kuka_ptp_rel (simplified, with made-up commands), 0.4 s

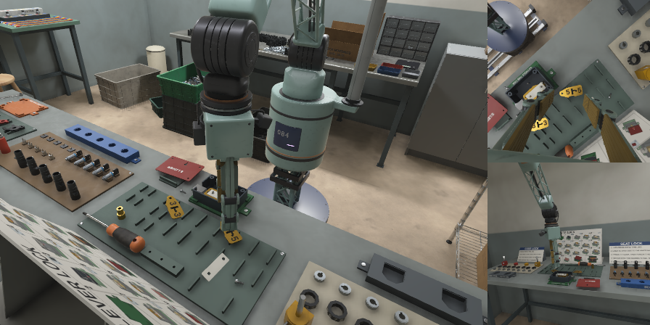R joints -10 40 94 1 46 -122, 833 149 936, -1 2 -100, 75 66 0, 80. Torso joints 69. Base. Camera 1242 420 1386, -72 -41 -56, -52 85 5

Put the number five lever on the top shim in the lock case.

PTP_REL {A1 -0.59, A2 1.11, A3 -0.53, A4 -0.89, A5 -0.58, A6 -14.05}
